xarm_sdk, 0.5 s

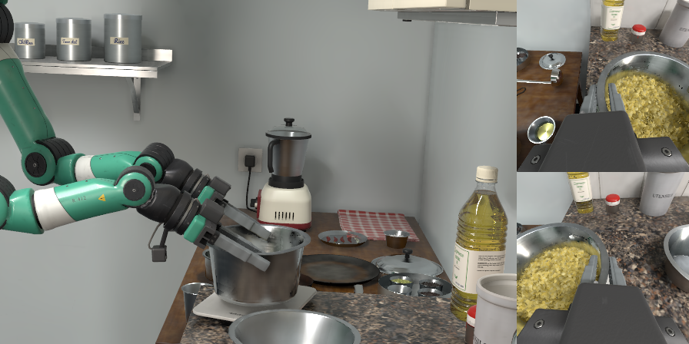R 583 -126 273, 86 9 -50, 2 -99 -14, 17. L 582 46 274, 87 -7 -49, 0 -99 14, 17. Base. Camera 602 -1451 683, -2 98 -19, 100 3 4
right.set_servo_cartesian([582.8, -126.4, 273.3, -164.0, -58.9, -12.9])
right.set_gripper_position(185)
left.set_servo_cartesian([582.1, 45.6, 274.2, 164.2, -59.1, 13.4])
left.set_gripper_position(185)
base.move(0.0, 0.0, 0.0)

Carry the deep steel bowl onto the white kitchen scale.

right.set_servo_cartesian([582.7, -131.3, 257.8, -165.3, -59.0, -12.1])
right.set_gripper_position(4)
left.set_servo_cartesian([582.0, 40.6, 259.8, 164.9, -59.1, 12.7])
left.set_gripper_position(0)
